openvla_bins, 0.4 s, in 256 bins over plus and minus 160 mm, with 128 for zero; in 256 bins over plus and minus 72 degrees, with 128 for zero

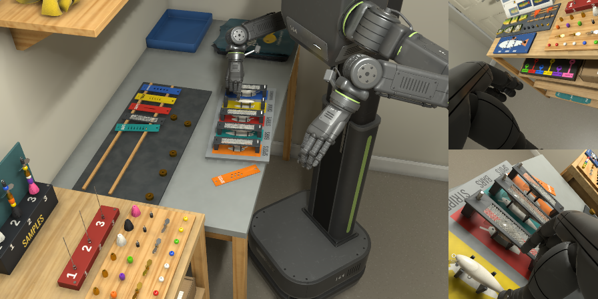R 54 -207 1813, 4 75 66, -10 66 -75, 32, tips 12 9 105, 13 70 105, 5 37 62, -9 34 56, -18 34 49. L 210 3 1120, 2 74 67, 77 -44 46, 81, tips 13 10 103, 18 -89 104, 3 -90 105, -11 -90 102, -24 -88 86. Base. Camera 1963, -2 -74 -67

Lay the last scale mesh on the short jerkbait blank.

40 136 114 128 131 132 101 128 128 128 128 128 128 128 128 128 128 128 128 128 127 129 127 128 128 128 128 128 255 128 128 128 128 128 128 128 128 128 128 128 128 128 128 128 128 128 128
